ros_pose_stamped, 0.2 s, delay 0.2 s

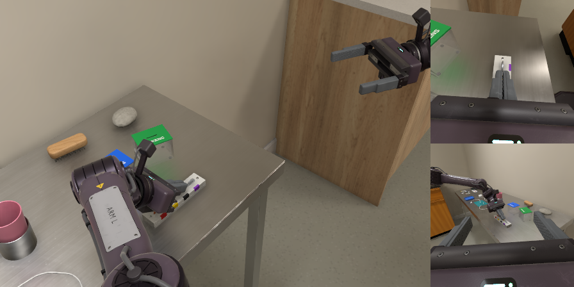R 445 -363 1104, 55 83 -7, 83 -55 1, 110. L 640 -51 887, 0 -81 -59, -100 0 0, 1. Camera 148 393 1597, 49 -56 -67, -76 -65 -1
right_pose: {position: {x: 0.4448, y: -0.3625, z: 1.1037}, orientation: {x: -0.642, y: -0.351, z: -0.603, w: 0.318}}
right_gripper: {position: 0.1100}
left_pose: {position: {x: 0.6398, y: -0.0512, z: 0.8870}, orientation: {x: 0.630, y: -0.630, z: 0.321, w: 0.321}}
left_gripper: {position: 0.0008}

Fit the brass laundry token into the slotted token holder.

right_pose: {position: {x: 0.4444, y: -0.3625, z: 1.1038}, orientation: {x: -0.642, y: -0.352, z: -0.603, w: 0.318}}
left_pose: {position: {x: 0.6403, y: -0.0507, z: 0.8821}, orientation: {x: 0.630, y: -0.630, z: 0.321, w: 0.321}}
left_gripper: {position: 0.0000}
